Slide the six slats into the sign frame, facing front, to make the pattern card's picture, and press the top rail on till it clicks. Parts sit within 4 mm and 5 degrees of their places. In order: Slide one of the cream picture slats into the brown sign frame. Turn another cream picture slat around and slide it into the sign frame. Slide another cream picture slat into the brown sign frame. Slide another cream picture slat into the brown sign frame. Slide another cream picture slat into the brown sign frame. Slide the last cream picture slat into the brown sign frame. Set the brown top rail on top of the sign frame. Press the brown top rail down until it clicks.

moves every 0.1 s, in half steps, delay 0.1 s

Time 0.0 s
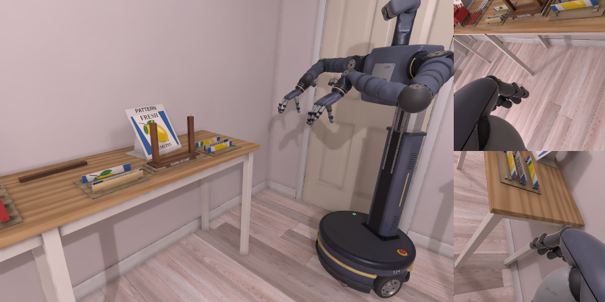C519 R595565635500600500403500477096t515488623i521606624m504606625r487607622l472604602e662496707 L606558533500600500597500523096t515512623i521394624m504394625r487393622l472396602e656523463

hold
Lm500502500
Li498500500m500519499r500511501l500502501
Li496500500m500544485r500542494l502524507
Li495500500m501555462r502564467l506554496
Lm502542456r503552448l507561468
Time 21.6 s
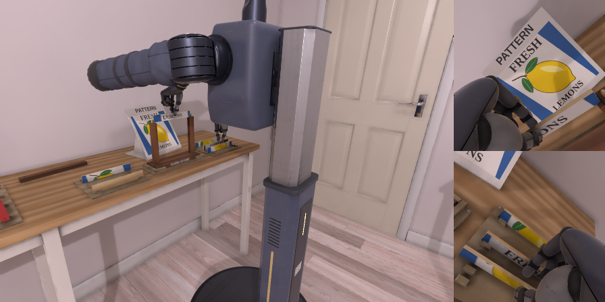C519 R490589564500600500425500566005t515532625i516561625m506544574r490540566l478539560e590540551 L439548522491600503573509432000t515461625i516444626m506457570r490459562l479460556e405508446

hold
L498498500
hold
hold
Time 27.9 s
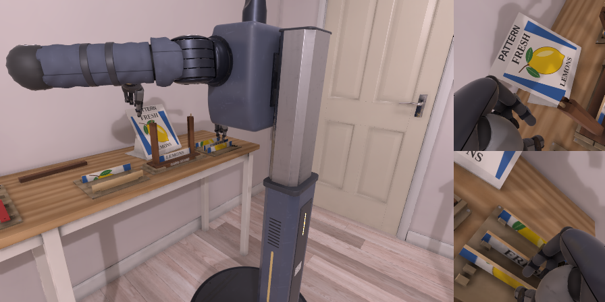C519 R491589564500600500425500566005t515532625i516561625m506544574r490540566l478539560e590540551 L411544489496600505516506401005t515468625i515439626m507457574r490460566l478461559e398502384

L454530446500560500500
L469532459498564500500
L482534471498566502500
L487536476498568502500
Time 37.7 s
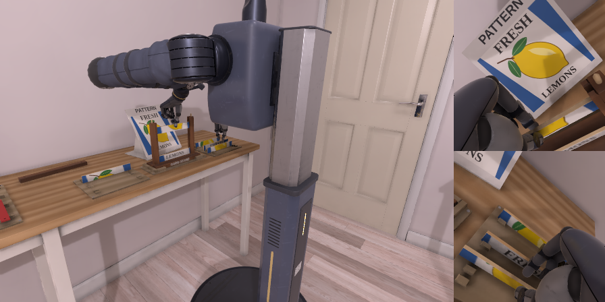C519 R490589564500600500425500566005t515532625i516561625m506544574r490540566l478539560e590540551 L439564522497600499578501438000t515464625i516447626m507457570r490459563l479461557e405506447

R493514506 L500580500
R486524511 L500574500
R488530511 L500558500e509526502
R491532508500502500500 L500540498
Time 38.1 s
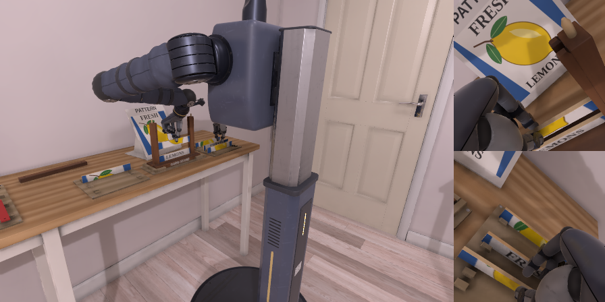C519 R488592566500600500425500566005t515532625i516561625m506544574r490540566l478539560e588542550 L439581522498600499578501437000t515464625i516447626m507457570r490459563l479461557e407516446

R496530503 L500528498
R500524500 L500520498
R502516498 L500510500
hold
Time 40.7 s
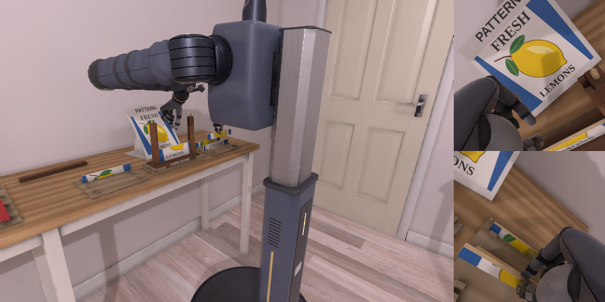C519 R487579567500600500426500567000t515538625i516555626m506544571r490540563l479540557e586539554 L439561522497600500578502438006t515468624i516438626m507457574r491460566l478461559e405506446

R484396503502502498500 L460422465500502500500
R482396502 L438448446e463470422
R472400492502502498500 L425476434500502498500e461482402
R461408478502504498500 L418494429500502498500e467496390
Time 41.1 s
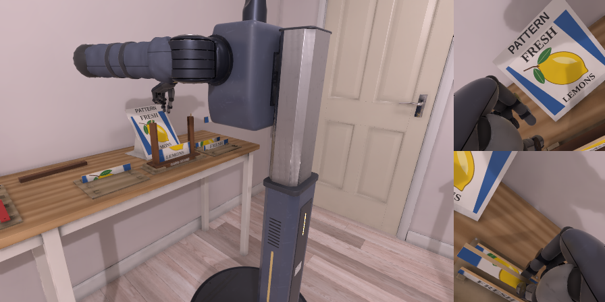C519 R484556568501600501427500568000t515538625i516555626m506544571r490540563l479540557e577536561 L431544515497600500578502437006t515468624i516438626m507457574r491460566l479461559e400497436

R444432457e388492531 L415504428500502500500e476502384
R432456439e390472531 L418506429500504500500e484502383
R428480429e395462524 L420508429e494504385
R429494425502502500500e399462517 L420514431500502498500e501508389
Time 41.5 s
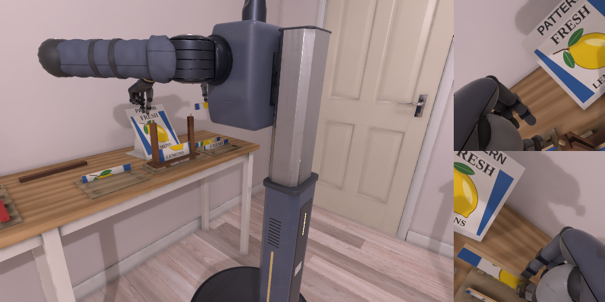C519 R472541559502600502428500569000t515538625i516555626m506544571r490540563l479540557e554534567 L413544499498600500576501435006t515468624i516438626m507457574r491460566l479461559e395497411

R428502421e400460511 L425534436e510516402
R426502421500500500500e398456503 L431556445500502500500e513522418
R427504423e399450495 L442576457500502500500e514528438
R429504425e401446488 L455592469500502500500e514532458
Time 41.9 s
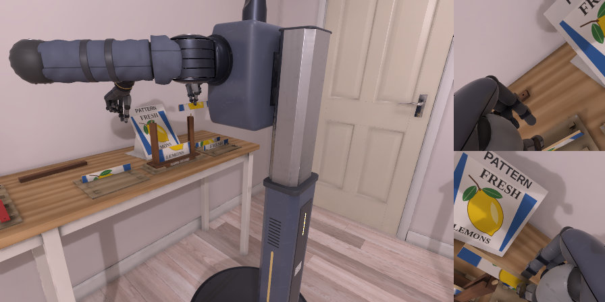C519 R457541542502600503429499570000t515538625i516555626m506544571r490540563l479540557e531525569 L397551485499600500575501434006t515468624i516438626m507457575r491460566l479461559e396500389

R432502426e406440481 L463598477e509534476
R436502430500500500500t502503499r500501499l500500499e414438477 L468600482502502500500e509534484
R450506445e434450477 L472598483e507530492
R466512462e457466482 L474590483500502500500e506530499
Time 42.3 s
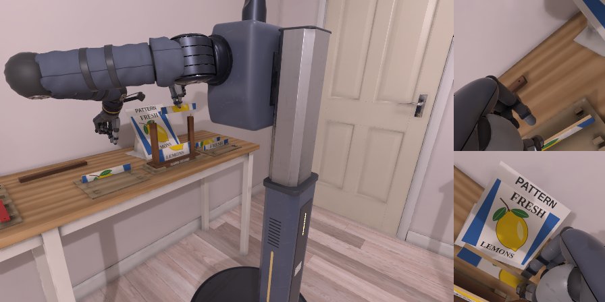C519 R442542525503600504429500570000t515538625i516555626m506544571r490540563l479540557e510512565 L388572479500600500574500433006t515468624i516438626m507457575r491460566l479461559e399507383

R484520481e480480490 L481568490
R495524495e495496497 L489544494
R500516500e502502502 L495522497
hold
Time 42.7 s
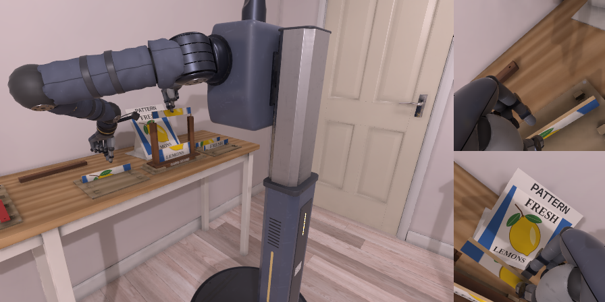C519 R437546520503600504429500570000t516537625i516555626m506544571r490541563l479540556e505507563 L383588476500600500573500432006t515468624i516438626m507457575r491460566l479461559e400512383

R502500500
hold
Rt500503499
R500502500502496502500
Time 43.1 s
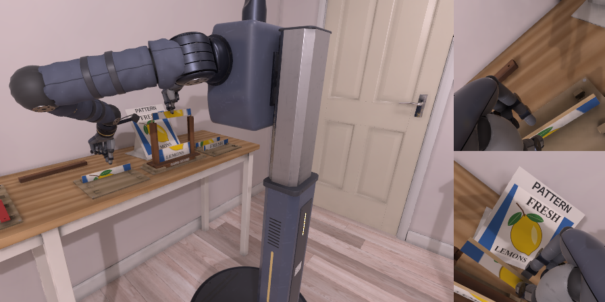C519 R437546520503600503429500570000t516537625i516555626m506544571r490541563l479540556e505507563 L383589476500600500573500432006t515468624i516438626m507457575r491460566l479461559e400512383

R502502498505490505500
R503504495506488507500
R504504497505488505500
R502504500503492504500
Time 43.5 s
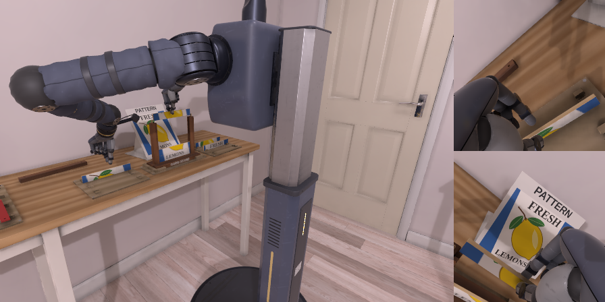C519 R437547519499600506425495566000t516537624i516555626m506544571r490541563l479540556e506507563 L383589476500600500573500432006t515468624i516438626m507457575r491460566l479461559e400512383

R500506500
R500510500
R500510500
R500510500
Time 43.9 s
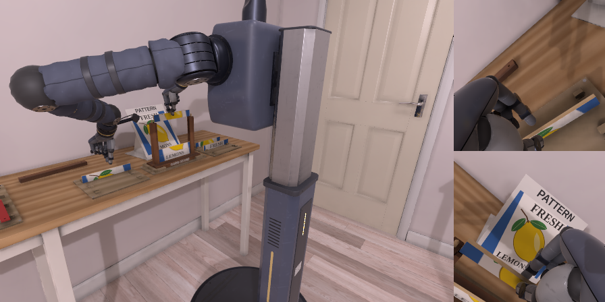C519 R437549519498600508423493563000t516537624i516555626m506544571r490541563l479540556e507508564 L383589476500600500573500432006t515468624i516438626m507457575r491460566l479461559e400512383

R500510500
R500508500
hold
hold
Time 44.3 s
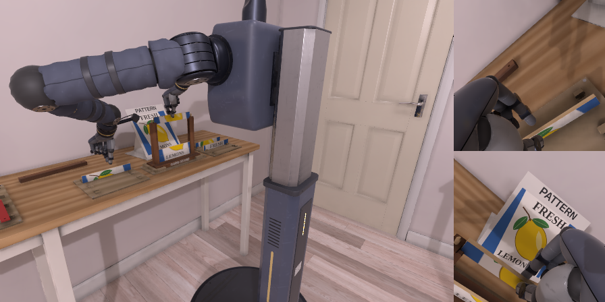C519 R437551519498600508423493563000t516537624i516555626m506544571r490541563l479540556e507509564 L383589476500600500573500432006t515468624i516438626m507457575r491460566l479461559e400512383

hold
R502514500
R502534500
R500556500e506524499
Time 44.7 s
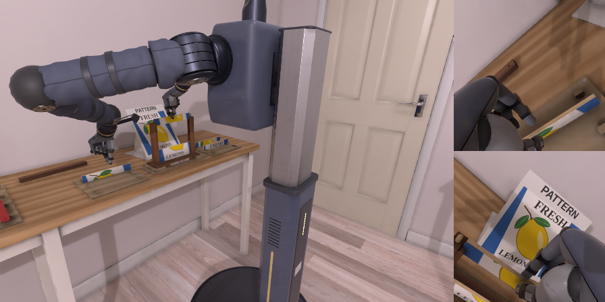C519 R437553519497600507423493563000t516537624i516555626m506544571r490541563l479540556e508510564 L383589476500600500573500432006t515468624i516438626m507457575r491460566l479461559e400512383

R500572500e505530495
R502580500e507538492
R502578500e509540492
R502562500500500502500e507532492
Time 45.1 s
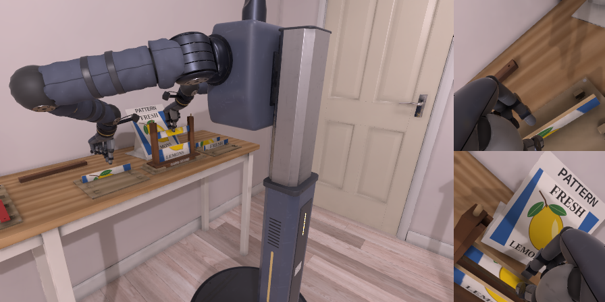C519 R437569519498600508423494563000t516537624i516555626m506544571r490541563l479540556e509517563 L383589476500600500573500432006t515468624i516438626m507457575r491460566l479461559e400512383

R500544500t499503499i501497498
R500530500
R502520500t499502499i500498499
R502512500t500501500i500499500
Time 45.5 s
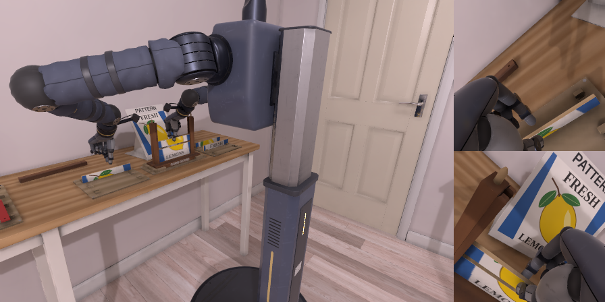C519 R437578519497600508423493563000t515537624i516555625m506544571r490541563l479540556e510523562 L383589476500600500573500432006t515468624i516438626m507457575r491460566l479461559e400512383

Rt501499500i500500501
Rt501497500i500502500
R500498500t500496500i499503500
Rt500495500i499504500
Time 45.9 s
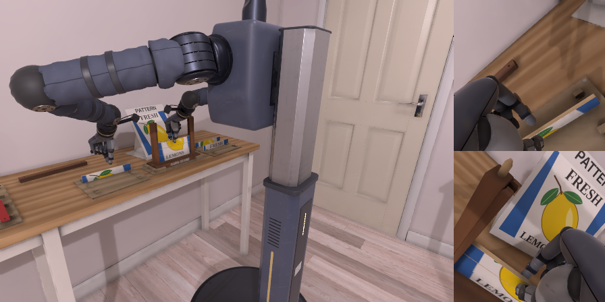C519 R437579519497600508423493563000t516536624i516557626m506544571r490541563l479540556e511524561 L383589476500600500573500432006t515468624i516438626m507457575r491460566l479461559e400512383

Rt499497500i499505500m500500502r500500502l500500501
Rl500500502
Rm500500502r500500502
Ri500501500m500500502r500500502
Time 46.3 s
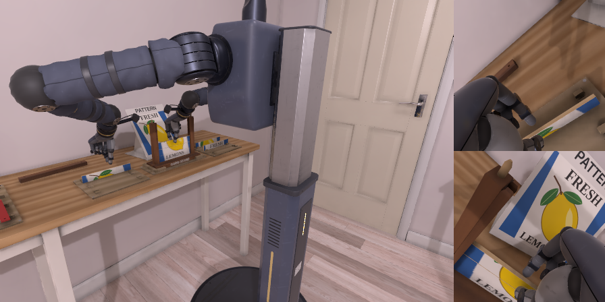C519 R437579519497600508423493563006t515532624i515561626m506544573r490541564l478540558e510524561 L383589476500600500573500432006t515468624i516438626m507457575r491460566l479461559e400512383

Rl500500501
Rr500499501
hold
Rl501499501
hold
R500496500
R500484500
R500464500
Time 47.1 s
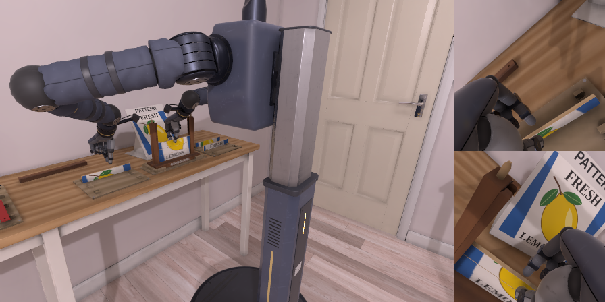C519 R437578519497600508423493563006t515532624i515562626m506544574r490540566l479539560e510523561 L383589476500600500573500432006t515468624i516438626m507457575r491460566l479461559e400512383

R500438500
R502416500e490452510
R502404500
R503400504
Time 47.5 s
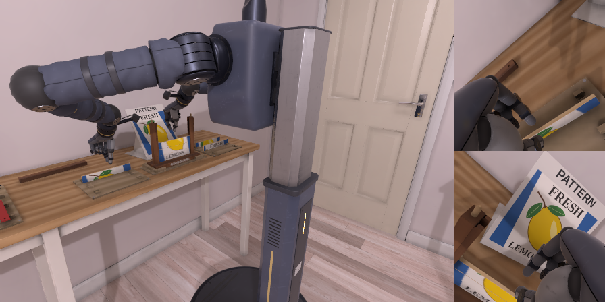C519 R437563519497600508423492563006t515532624i515562626m506544574r490540566l479539560e509517563 L383589476500600500573500432006t515468624i516438626m507457575r491460566l479461559e400512383

R515406521
R527420543
R542450567e571466536
R552480583498502498500e596480539
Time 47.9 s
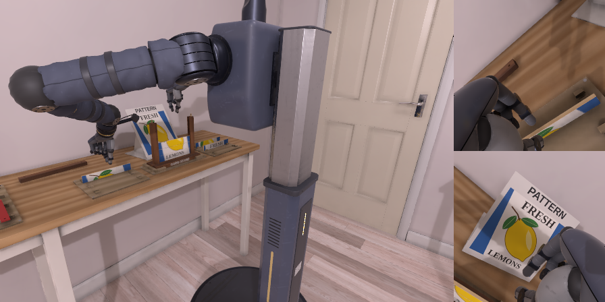C519 R441544526497600508423492563006t515532624i515562626m506544574r490540566l479539560e513507567 L383589476500600500573500432006t515468624i516438626m507457575r491460566l479461559e400512383

R558496590e607490533
R557502588498502498500
R555502587498502498500
R555504587498500498500
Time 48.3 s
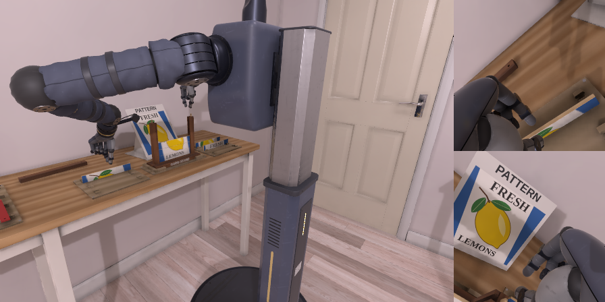C519 R453544545498600506424495564006t515532624i515562626m506544574r490540566l479539560e535504575 L383589476500600500573500432006t515468624i516438626m507457575r491460566l479461559e400513383

R555510589498500498500
R555522587496502499500
R547542580e583502489
R537560570498502500500e561504487
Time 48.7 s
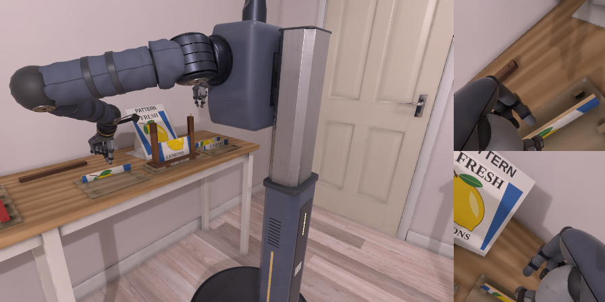C519 R465547565499600503424497565006t515532624i515562626m506544574r490540566l479539560e558504575 L383589476500600500573500432006t515468624i516438626m507457575r491460566l479461559e400513383

R526578558
R520590545498502498500
R516596538
R511596534
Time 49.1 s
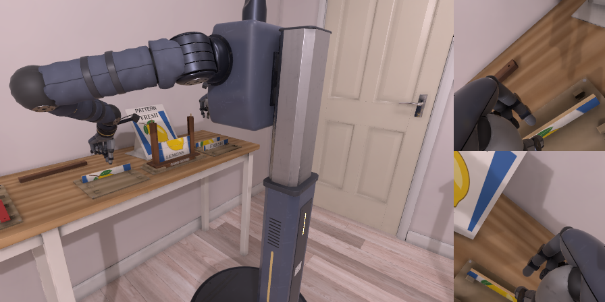C519 R470565577500600502425499566006t515532624i515562626m506544574r490540566l479539560e569507573 L383589476500600500573500432006t515468624i516438626m507457575r491460566l479461559e400512383

R511594532500502500500
R510584529498502500500
R509564523e498512498
R505542515
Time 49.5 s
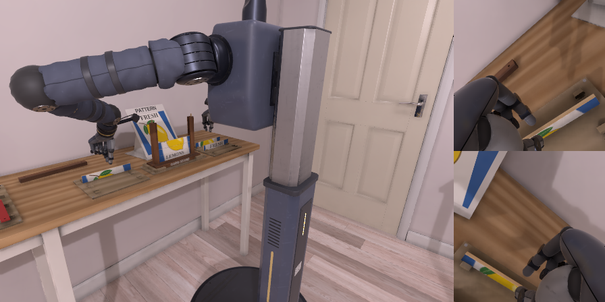C519 R473585583500600500425500566006t515532624i515562626m506544574r490540566l479539560e569513572 L383589476500600500573500432006t515468624i516438626m507457575r491460566l479461559e400512383

R501520506
hold
R500500500
hold
R498502502
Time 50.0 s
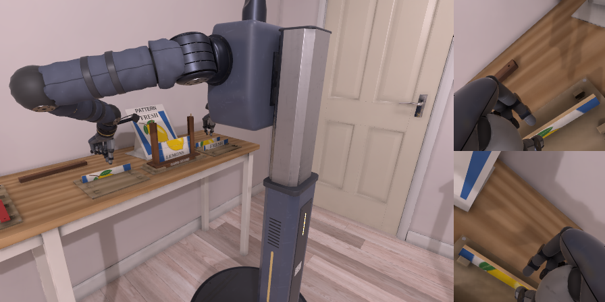C519 R473589585500600501425500566006t515532624i515562626m506544574r490540566l479539560e568514572 L383589476500600500573500432006t515468624i516438626m507457575r491460566l479461559e400512383

R493512506
R486522511
R488530511
R491532508
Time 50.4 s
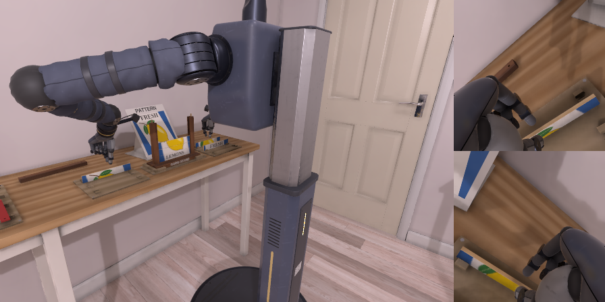C519 R471592587500600501425500566006t515532624i515562626m506544574r490540566l479539560e566516572 L383589476500600500573500432006t515468624i516438626m507457575r491460566l479461559e400512383

R496530503
R500526502
R500516500500500500500
hold
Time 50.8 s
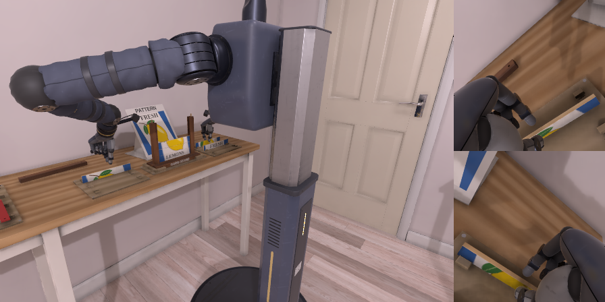C519 R470599587500600500425500566006t515532624i515562626m506544574r490540566l479539560e564519572 L383589476500600500573500432006t515468624i516438626m507457575r491460566l479461559e400512383

hold
Rt500504500i500494500
Rt500505500i501493500
Ri501493499
Rt500504500i501493499
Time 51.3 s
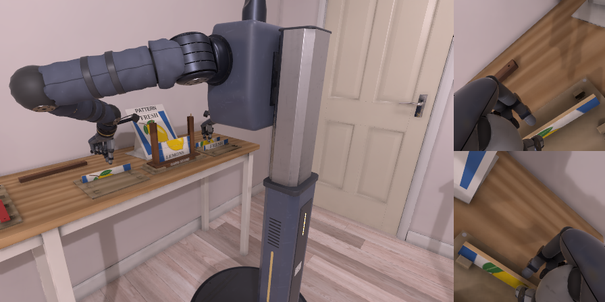C519 R470599587500600500425500566001t515535624i516558626m506544574r490540566l479539560e564519572 L383589476500600500573500432006t515468624i516438626m507457575r491460566l479461559e400512383

Ri500496500
Rt500503499i500497499m500500499r500500499l500500499
Rm500500498r500501498l500501498
Rm500500497
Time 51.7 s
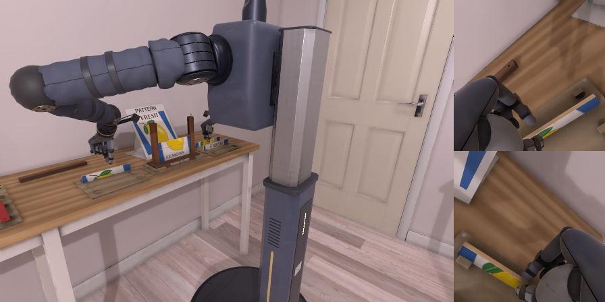C519 R470598587500600500425500566000t515536625i516554626m506544574r490540566l479539560e564519572 L383589476500600500573500432006t515468624i516438626m507457575r491460566l478461559e400512383

Rr500501498l500501498
hold
hold
R502482500
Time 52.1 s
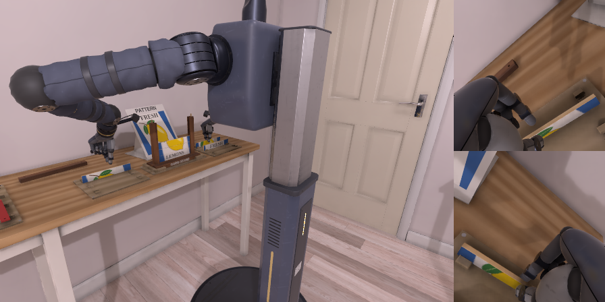C519 R470599587500600500425500566000t515535625i517552626m506544571r490541563l479540557e564519572 L383589476500600500573500432006t515468624i516438626m507457575r491460566l479461559e400512383

R502462500
R500444498
R499434496
R502424491
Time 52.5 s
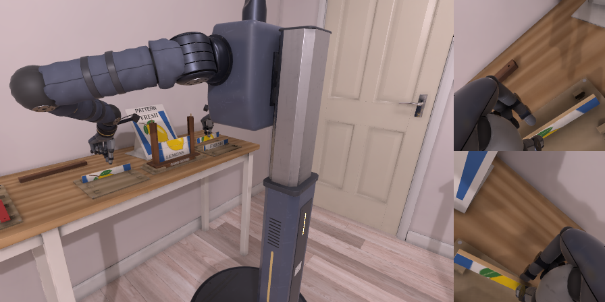C519 R470589587500600501425500567000t515534625i517552626m506544571r490541563l479540557e565516572 L383589476500600500573500432006t515468624i516438626m507457575r491460566l479461559e400512383

R503418485500502498500e511466504
R504408481e511462504
R505400474502502498500e513462503
R506396472
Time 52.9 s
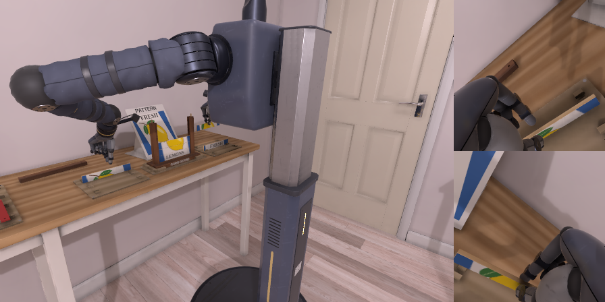C519 R471570584501600501426500567000t515534625i517552626m506544571r490541563l479540557e569509573 L383589476500600500573500432006t515468624i516438626m507457575r491460566l479461559e400512383

R504396471500502498500
R498402462502502498500
R485412448502502498500
R467434431500502498500
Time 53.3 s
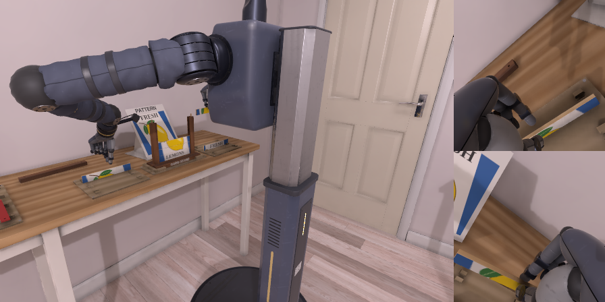C519 R472548576502600503427499568000t515534625i517552626m506544571r490541563l479540557e570503573 L383589476500600500573500432006t515468624i516438626m507457575r491460566l479461559e400512383

R452456418500502498500
R443480412e402496512
R438496411e397496507
R438502411e387500497
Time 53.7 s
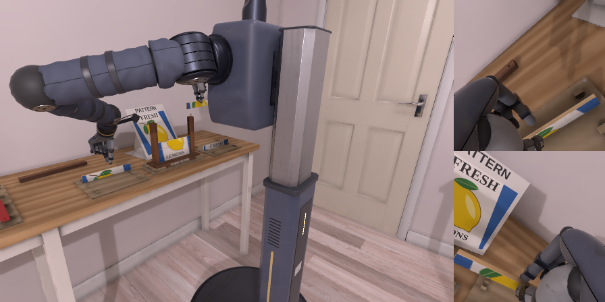C519 R462540558502600503428500569000t515534625i517552626m506544571r490541563l479540557e553501576 L383589476500600500573500432006t515468624i516438626m507457575r491460566l479461559e400512383

R438504411e385504489
R439504413e385504479
R439504413502500498500e383502469
R441504412e388502462
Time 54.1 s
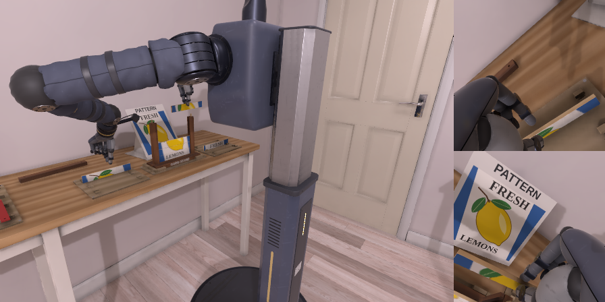C519 R448541538503600503428500569000t515534625i517552626m506544571r490541563l479540557e529501574 L383588476500600500573500432006t515468624i516438626m507457575r491460566l479461559e400512383

R446504417500500500500e404504461
R456506438e427504464
R471512457
R485520479
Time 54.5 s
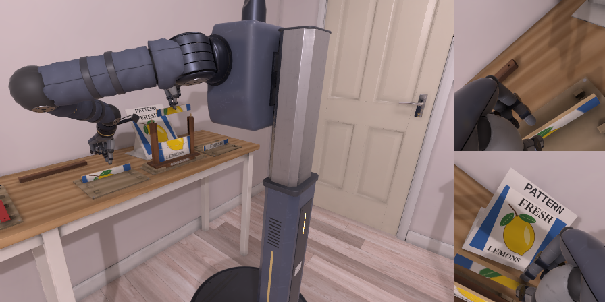C519 R438542522504600504428500570000t515534625i517552626m506544571r490541563l479540557e508502565 L383589476500600500573500432006t515468624i516438626m507457575r491460566l479461559e400512383

R496526493
R500518498
hold
R500500500
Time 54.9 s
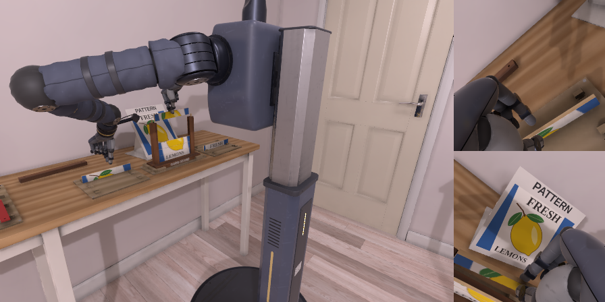C519 R436547520503600503428500570000t515534625i517552626m506544571r490541563l479540557e505505563 L383589476500600500573500432006t515468624i516438626m507457575r491460566l479461559e400512383

hold
R502500500500502500500
R502502502500508502500
R502504502501514504500
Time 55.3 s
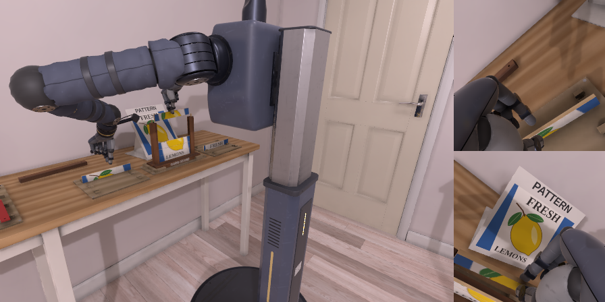C519 R436547520503600503429500571000t515534625i517552626m506544571r490541563l479540557e505505563 L383589476500600500573500432006t515468624i516438626m507457575r491460566l479461559e400513383

R502506500
R502508500500504502500t502504499m500500499r500500499
R502508500
R500510502
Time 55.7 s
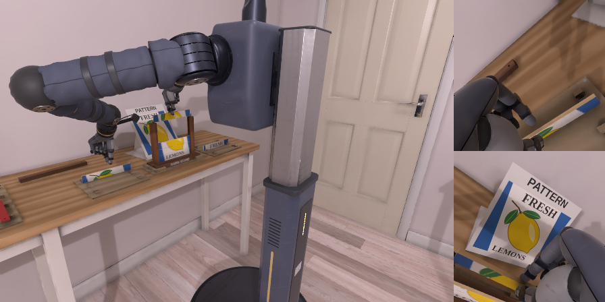C519 R437548520501600504434498575000t515534625i517552626m506544571r490541563l479540557e504506562 L383589476500600500573500432006t515468624i516438626m507457575r491460566l479461559e400513383

R500512500
R500514500
R500510500
hold
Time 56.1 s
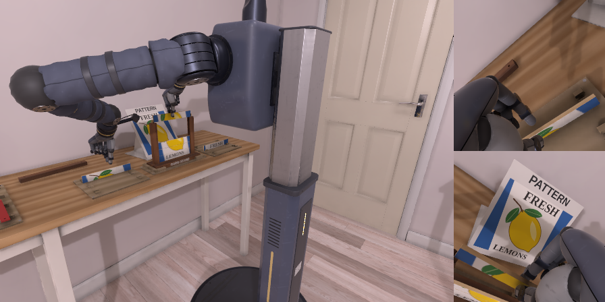C519 R437550520501600504434498575000t516534625i517551625m506544570r490541563l479540557e504507562 L383589476500600500573500432006t515468624i516438626m507457575r491460566l479461559e400513383

hold
R500490500
R500482500
R500482500
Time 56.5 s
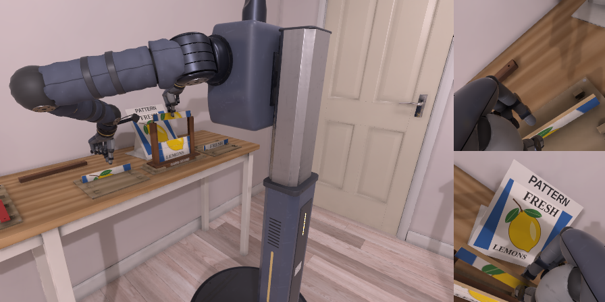C519 R437549520501600504434498575000t516534625i517551625m506544570r490541563l479540557e504507562 L383589476500600500573500432006t515468624i516438626m507457575r491460566l479461559e400513383

R502488500
hold
R500498500
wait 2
R500504500502494498500
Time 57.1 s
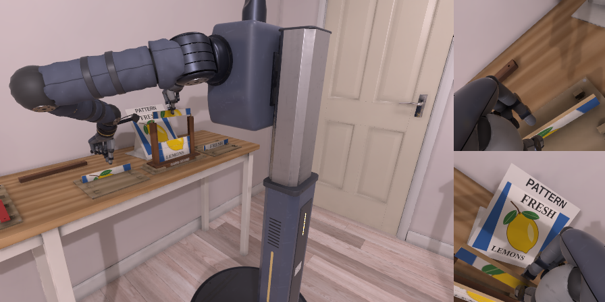C519 R437547520501600504434498575000t516534625i517551625m506544570r490541563l479540557e504506562 L383589476500600500573500432006t515468624i516438626m507457575r491460566l479461559e400513383

R500510498504488497500
R500510498e505498505
R500508500e500496500
R500508500
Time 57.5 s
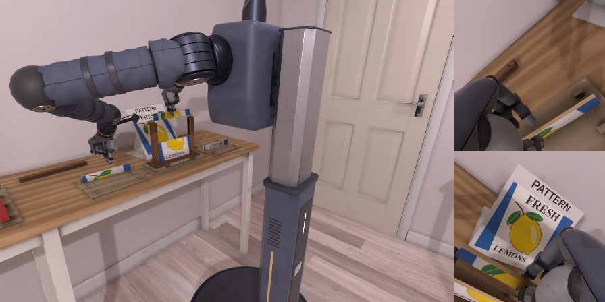C519 R437549520502600505430498571000t516534625i517551625m506544570r490541563l479540557e504506562 L383589476500600500573500432006t515468624i516438626m507457575r491460566l479461559e400512383

R500510500t500505499
R500512500
R500512500
hold
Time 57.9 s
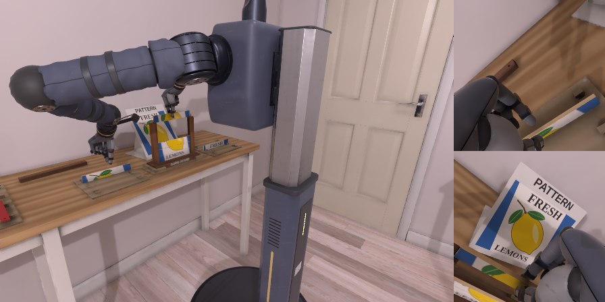C519 R436551520502600505430498571000t515534625i517551625m506544570r490541563l479540557e504506562 L383589476500600500573500432006t515468624i516438626m507457575r491460566l479461559e400512383

hold
hold
R502516500
R502538500 L498502500
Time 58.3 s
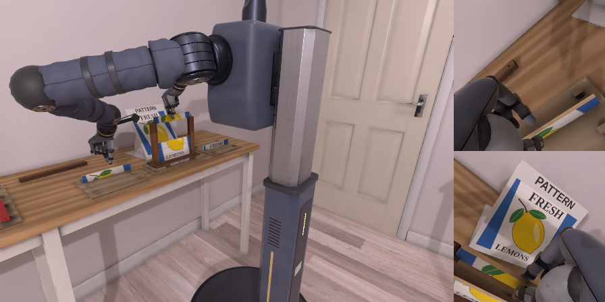C519 R436552520502600505430498571000t515534625i517551625m506544570r490541563l479540557e504507562 L383589476500600500573500432006t515468624i516438626m507457575r491460566l479461559e400512383

R500562502 L493512508
R500574502 L488524513
R500566502498498502500e510530498 L488530511502498498500
R502552500e505520497 L493530508
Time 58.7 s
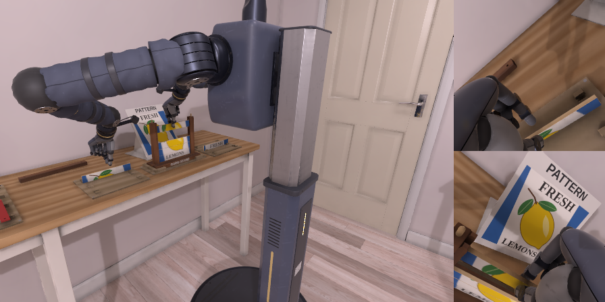C519 R437564520502600505430498571000t515534625i517551625m506544570r490541563l479540557e506514562 L382591477500600500573500432006t515468624i516438626m507457575r491460566l478461559e400514385

R502536500500500500500 L496530503500500500500
R502524500 L500526500
R500510500 L500514500
R500502500
